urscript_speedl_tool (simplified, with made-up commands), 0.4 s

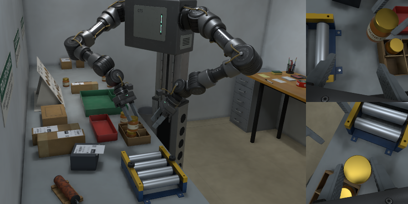R -72 587 1346, 46 82 -33, -57 -1 -82, 46. L 31 596 1315, -59 81 -6, -9 0 100, 74. Base. Camera 1570, 1 35 94, 100 -4 0

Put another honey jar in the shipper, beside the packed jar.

right: speedl(in_tool([-0.118, -0.135, -0.089, 0.18, 0.01, -0.25]), a=5)
right: rq_move(170)
left: speedl(in_tool([0.000, 0.000, 0.000, 0.00, 0.00, 0.00]), a=5)
left: rq_move(84)
set_base([0.000, 0.000, 0.000])
